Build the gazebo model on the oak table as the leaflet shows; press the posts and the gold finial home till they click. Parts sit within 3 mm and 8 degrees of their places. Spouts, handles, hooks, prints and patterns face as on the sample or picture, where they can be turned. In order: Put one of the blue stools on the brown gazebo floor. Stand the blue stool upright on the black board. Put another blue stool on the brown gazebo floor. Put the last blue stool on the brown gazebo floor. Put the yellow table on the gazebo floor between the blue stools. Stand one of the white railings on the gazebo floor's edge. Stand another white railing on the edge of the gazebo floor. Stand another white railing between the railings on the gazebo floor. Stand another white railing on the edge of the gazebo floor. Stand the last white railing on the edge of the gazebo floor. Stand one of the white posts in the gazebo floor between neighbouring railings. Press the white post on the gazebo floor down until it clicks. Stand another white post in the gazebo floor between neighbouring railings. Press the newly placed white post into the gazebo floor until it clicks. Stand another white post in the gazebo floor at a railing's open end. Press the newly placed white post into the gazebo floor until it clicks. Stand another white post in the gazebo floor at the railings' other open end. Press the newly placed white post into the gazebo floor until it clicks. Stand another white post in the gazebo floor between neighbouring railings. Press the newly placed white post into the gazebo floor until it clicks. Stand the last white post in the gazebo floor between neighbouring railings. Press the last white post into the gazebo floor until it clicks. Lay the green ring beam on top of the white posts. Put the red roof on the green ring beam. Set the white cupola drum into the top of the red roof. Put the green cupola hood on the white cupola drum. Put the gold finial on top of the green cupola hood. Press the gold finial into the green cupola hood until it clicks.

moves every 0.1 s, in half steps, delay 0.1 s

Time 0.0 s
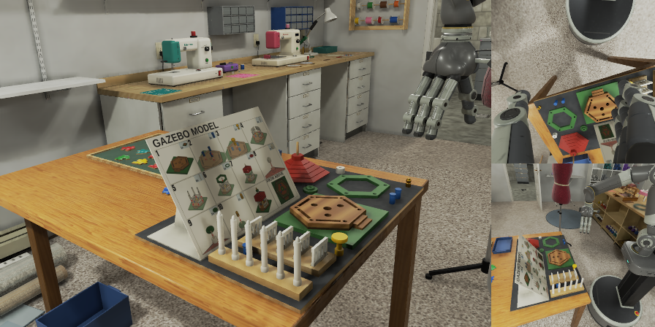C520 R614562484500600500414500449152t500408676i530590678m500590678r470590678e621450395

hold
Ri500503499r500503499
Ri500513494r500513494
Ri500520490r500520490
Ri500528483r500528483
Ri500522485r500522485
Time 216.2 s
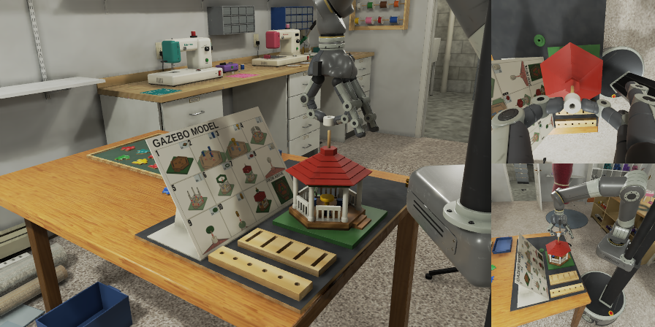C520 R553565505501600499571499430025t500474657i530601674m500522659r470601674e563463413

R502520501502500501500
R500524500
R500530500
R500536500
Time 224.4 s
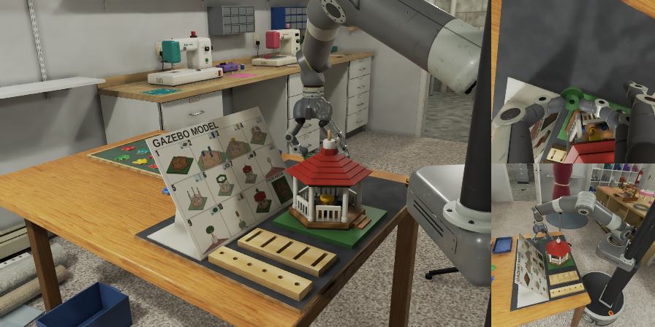C520 R549598551500600500594500465020t500476658i530597675m500519660r470596676e553490459

R507416434500500500500e516436429
R507428419e519438420
R506436411e527438418
R510440410e535438418
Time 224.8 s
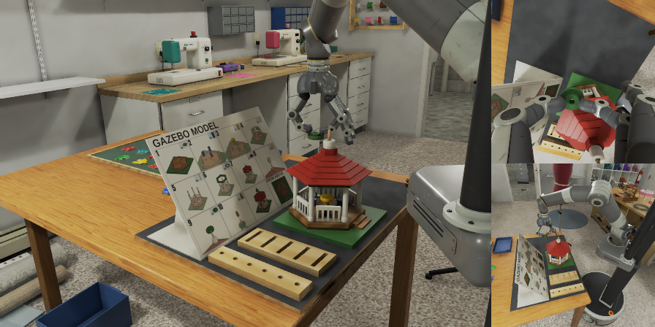C520 R550579537499600501594501465020t500476658i530594676m500519660r470595676e557475444

R510442410e544440419
R508444409498500501500e553446421
R507448413
R506462432
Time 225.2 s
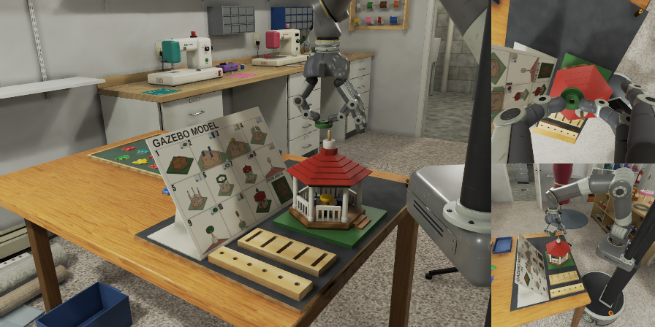C520 R552566517498600502594502465020t500476658i530594676m500519660r470595676e567462425

R505480451
R503502472
R501516489
R499516498
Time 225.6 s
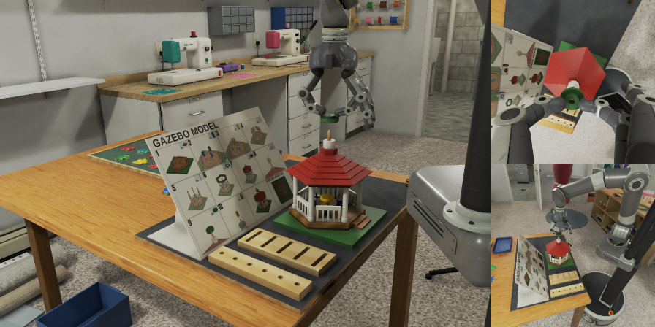C520 R553561505498600501594502465020t500476658i530594676m500519660r470595676e576456415

hold
hold
hold
R500508500498500501500
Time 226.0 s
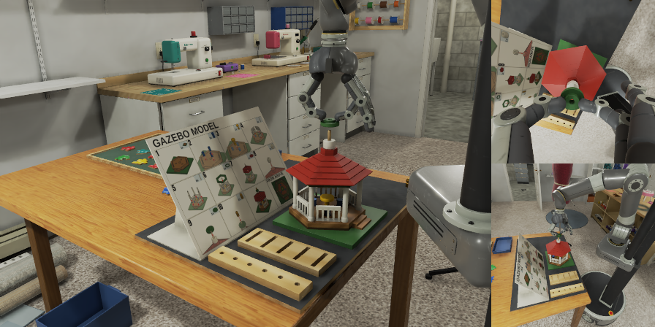C520 R553563505499600501594501465020t500476658i530594676m500519660r470595676e575456416

R501518502
R502520501
R500520500
R500524500
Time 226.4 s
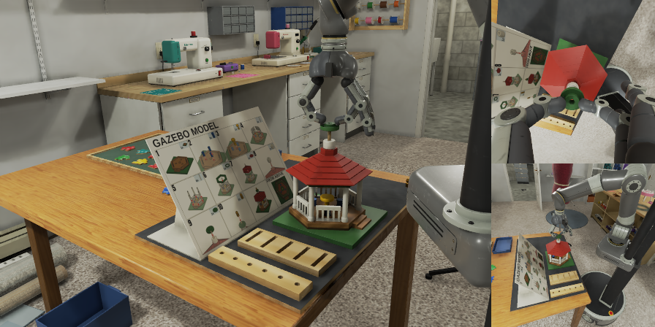C520 R553566505499600500594501465020t500476658i530594676m500519660r470595676e573457417

R502528499
R500524500
R500518500
R502510499
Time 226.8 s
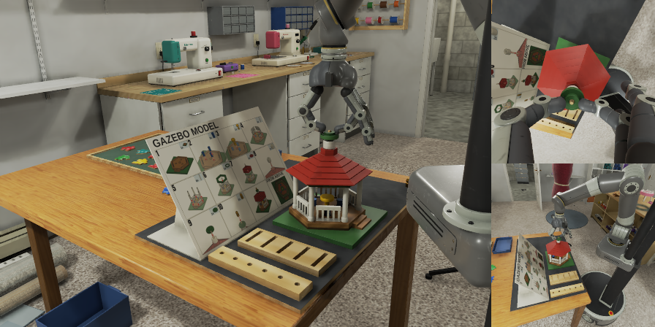C520 R553571505499600500594501465020t500476658i530594676m500519660r470595676e571459418

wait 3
Rt500503499m500496498
Rt500499500m500499500
Rt500498500m500502500
Rt500497500m500503500
Rt500496500m500505500
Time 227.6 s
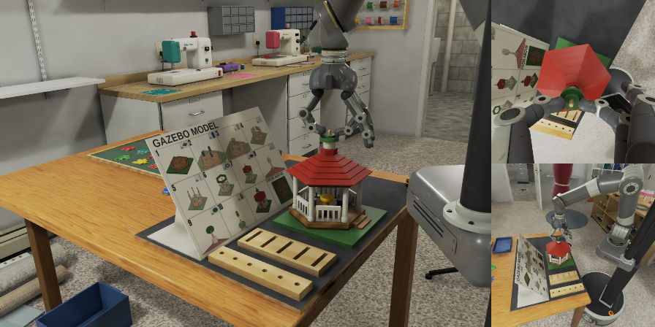C520 R553573505499600500594501465020t500475658i530594676m500519660r470595676e570459419

Ri500514493m500506500r500515492
Rt500499500i500517491r500520489
Ri500521488r500523486
Ri500515490r500515489
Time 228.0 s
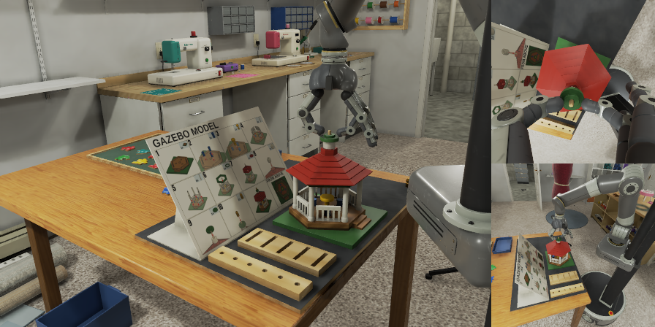C520 R553573505499600500594501465030t500472658i530604671m500525660r470607670e570459419

Ri500512491r500510492
R500492500i500508493r500506495
R500480500i500506495
R501468502t500502499m500498499r500501499
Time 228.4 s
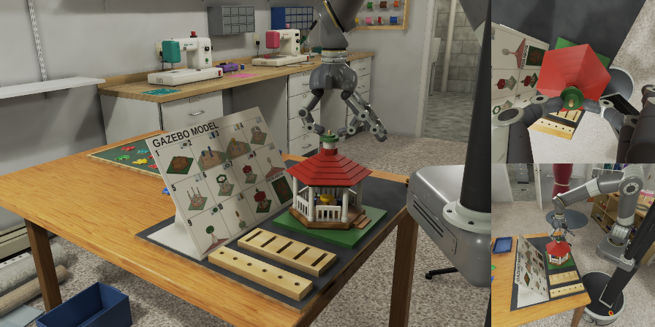C520 R553572505499600500594501465030t500472658i530621660m500526660r470623658e571459418

R505458503t500503498i500498502m500495498r500498501
R515470510t500501499i500501500m500498499r500500499
R533500520t500502499i500498502m500497499r500500499
R549528534t500501501i500502499m500500501r500505495
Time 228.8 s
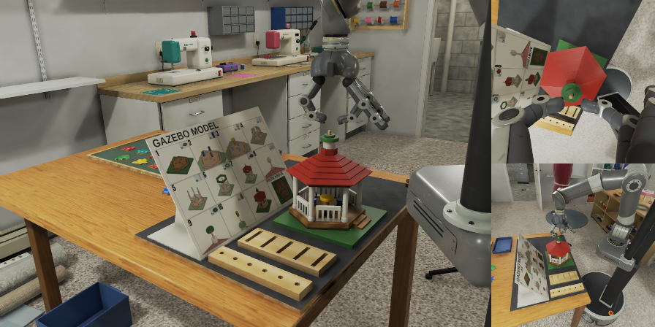C520 R555565506498600500594502465026t500474657i530623658m500523659r470620661e574457417

R565546546t500501500i500499500m500498500r500505495
R575554552t500499501i500501499m500501501r500506494
R577556553t500500501i500502498r500505496
R577556553502500499500
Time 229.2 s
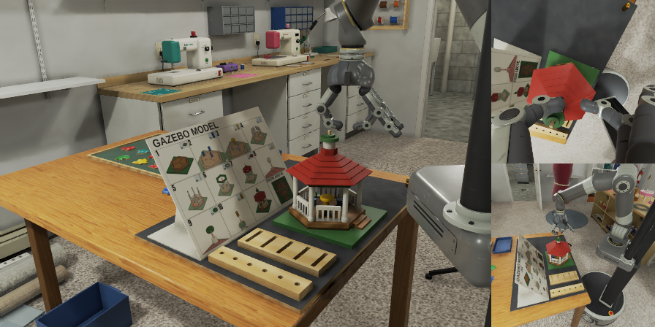C520 R568574516499600499594501465024t500475658i530621660m500522659r470619662e572460428

R577554551t500501500r500505496
R577554551r500504497
R577556553
R577556553
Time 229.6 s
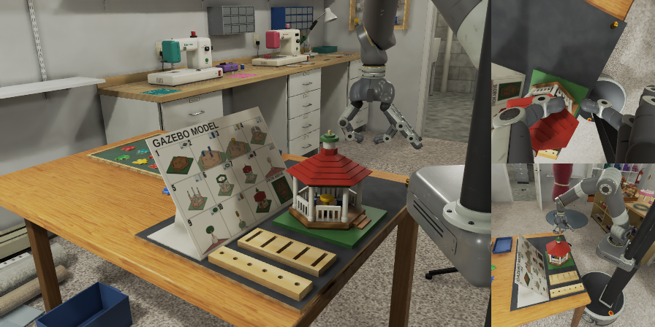C520 R585586527499600499594501465025t500475658i530623659m500523660r470624658e570466445

R577556553
R577554551501500498500
R577554551
R575556552
